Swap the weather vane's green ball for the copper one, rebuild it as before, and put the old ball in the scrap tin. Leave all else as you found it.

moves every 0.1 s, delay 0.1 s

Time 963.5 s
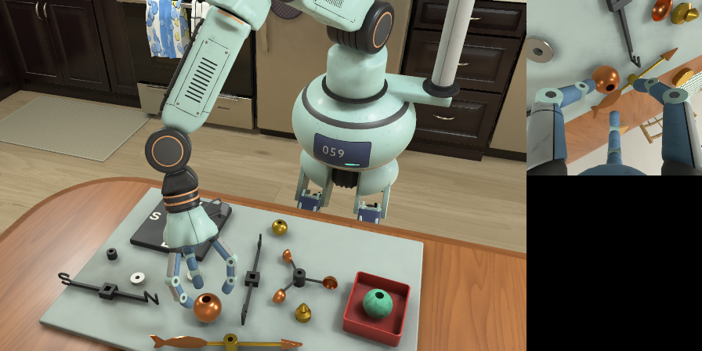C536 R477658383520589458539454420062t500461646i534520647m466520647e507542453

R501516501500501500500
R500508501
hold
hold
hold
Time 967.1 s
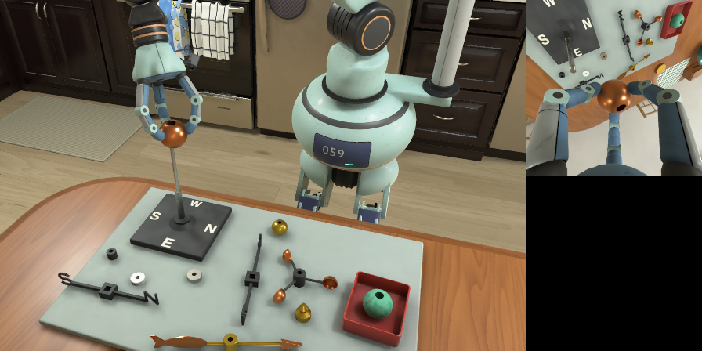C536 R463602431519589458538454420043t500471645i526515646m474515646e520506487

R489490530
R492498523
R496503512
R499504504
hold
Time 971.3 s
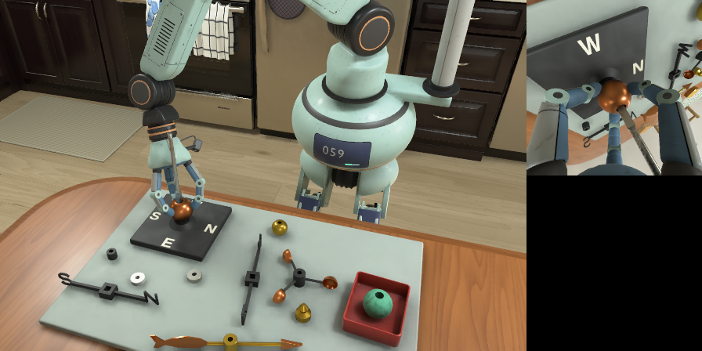C536 R458659443520588458538453420043t500471645i526515646m474515646e492532482

R500501501501500500500
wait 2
R500500501t500515495i478488490m523488490
R500498501t500505499i492496498m508496498
R500495501t500499500i501500500m499500500
R500491501t500497500i503501500m498501500
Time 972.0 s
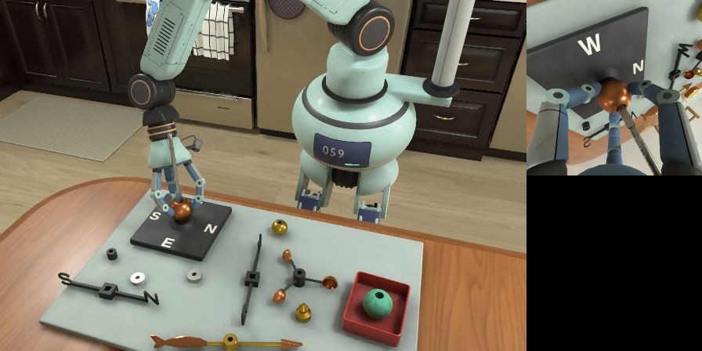C536 R458659443520588458538453420045t500470646i526516646m473516646e492532482

R500488501t500496500i504502500m496502500
R500489500t500487500i511506500m490506500
hold
Rt500492500i507504500m493504500
Rt500497501
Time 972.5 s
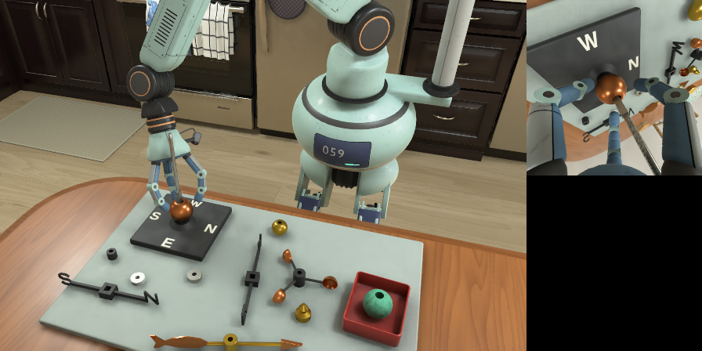C536 R458655443520589458538454420067t500458646i536521646m464521646e494529483

hold
Ri501501500
Rt500494502i506503502m495503502
Rt500482503i516509503m484509503
Rt500471501i526515501m474515501
Rt500473499i527516498m473516498
Rt500480497m481511497
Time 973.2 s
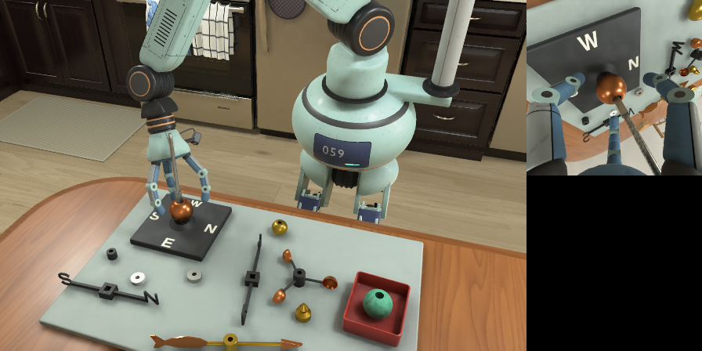C536 R458655443520589458538454420106t500439650i552530649m448530649e494529482

Rt500489498
hold
hold
R500493500t500506500i495497500m505497500
R500484500t500513500i490494500m510494500
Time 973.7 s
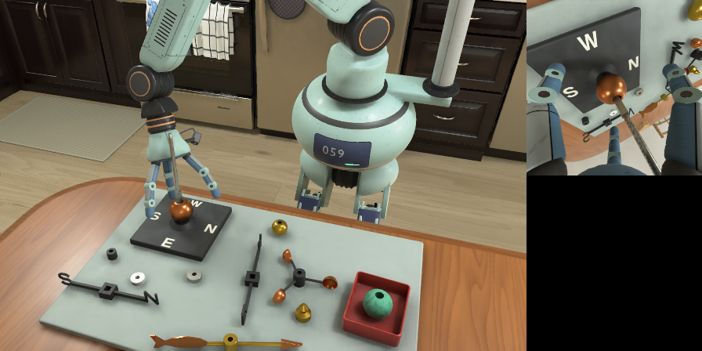C536 R458655443520589458538454420142t500418647i570541647m429541647e494529482

R500472500i490494500m510494500
R500460500t500509499i491494499m509495499
R500452500t500506500i490494500m509494500
R500447500t500505500i490494500m510494500
R500446499t500506500i489494500m510494500
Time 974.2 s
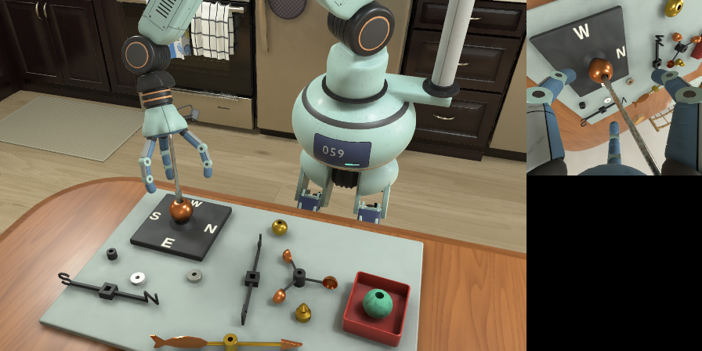C536 R458637443520589458538454420115t500433647i556532647m444533647e503518486

R500447499t500507500i490494500m510494500
R500446499t500508500i490494500m510494500
R500448499t500508500i489494497m510494499
R499453499t500508499i490494493m510494494
R497460496499500500500t500509499i490494489m510494490
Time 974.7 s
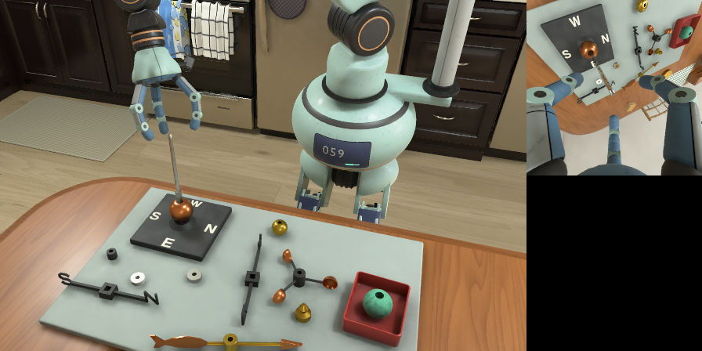C536 R459608443520589459538454420084t500444647i540523646m459524647e517507491

R492474488499503500500t500509500i489494489m511494488
R487489479499506499500t500512495i490494493m510494492
R483507472499509499500t500512491i490495496m510495495
R482522469499511500500t500512488i491495499m509495498
R482532469499512500500t500512491i495497499m510494499
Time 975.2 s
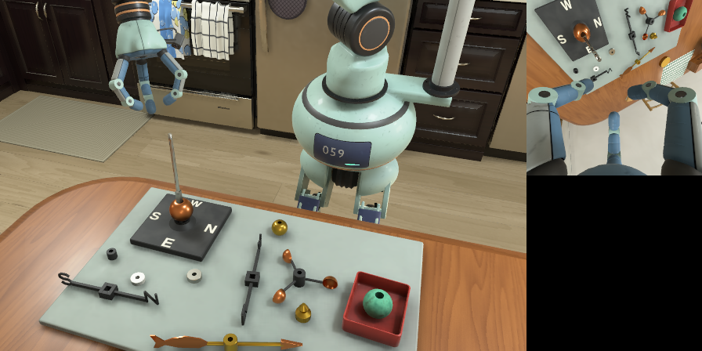C536 R453597435516589457531454417048t500461642i524514633m475514634e517507490

R482538470499512500500t500509495i496497500m505497500
R482541470499512500500t500507498i496498500m504497500
R482542470500513501500t500505499i496498500m502499500
R482542470499514501500t500505500
R482542470499513501500t500507500
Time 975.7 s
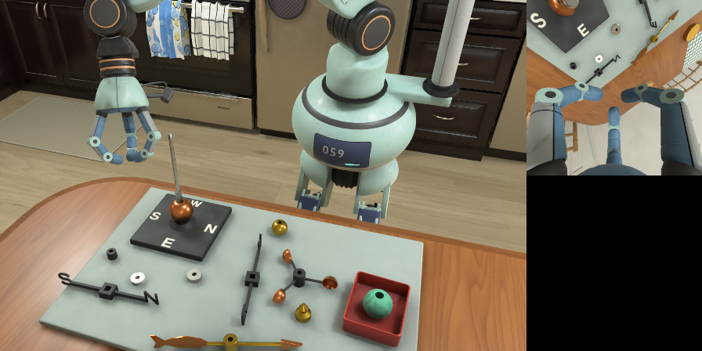C536 R443617418507588454512453412026t500475633i516509633m484509633e506519480

R482542470499513501500
R482542470499513501500t500500499m501500500
R483542470499513501500t500502498i495497497m506497497
R484543472499512501500t500499500i499500500m501500500
R488547480499510500500t500505498i494497496m506496496
